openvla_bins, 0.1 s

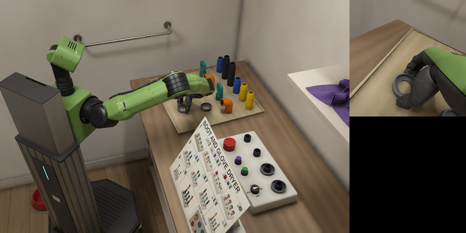R 44 -46 1792, -23 78 58, -40 -62 68, 52, tips 15 13 125, 24 80 125, 7 80 125, -10 40 61. Base. Camera 1187, -2 -75 -67

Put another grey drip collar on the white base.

128 117 123 130 128 128 98 128 128 128 128 128 128 128 128 128 128 128 127 128 128 128
